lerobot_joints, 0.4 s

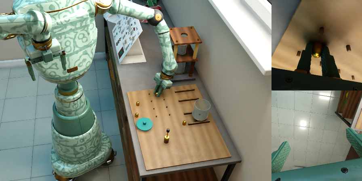R joints 132 35 -106 93 -99 119 -165, 430 -180 577, 1 0 -100, 0 100 0, 110. L joints 50 65 -107 67 147 -43 -108, 302 460 25, 2 -39 -92, 100 5 0, 19. Torso joints 490. Base. Camera 1304 -361 1314, -59 39 -70, 53 85 3
{"right_j1.pos": 131.7, "right_j2.pos": 35.3, "right_j3.pos": -106.1, "right_j4.pos": 93.4, "right_j5.pos": -98.6, "right_j6.pos": 118.7, "right_j7.pos": -165.0, "right_grip.pos": 100, "left_j1.pos": 49.7, "left_j2.pos": 65.2, "left_j3.pos": -107.2, "left_j4.pos": 66.7, "left_j5.pos": 147.3, "left_j6.pos": -43.3, "left_j7.pos": -108.2, "left_grip.pos": 17, "t1.pos": 489.9, "forward.pos": 0.0, "left.pos": 0.0, "turn_left.pos": 0.0}

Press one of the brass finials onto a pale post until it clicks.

{"right_j1.pos": 131.7, "right_j2.pos": 35.4, "right_j3.pos": -106.1, "right_j4.pos": 93.5, "right_j5.pos": -98.6, "right_j6.pos": 118.7, "right_j7.pos": -164.9, "right_grip.pos": 100, "left_j1.pos": 53.6, "left_j2.pos": 69.3, "left_j3.pos": -108.4, "left_j4.pos": 72.8, "left_j5.pos": 143.1, "left_j6.pos": -43.7, "left_j7.pos": -103.4, "left_grip.pos": 8, "t1.pos": 489.9, "forward.pos": -0.1, "left.pos": 0.0, "turn_left.pos": 0.0}
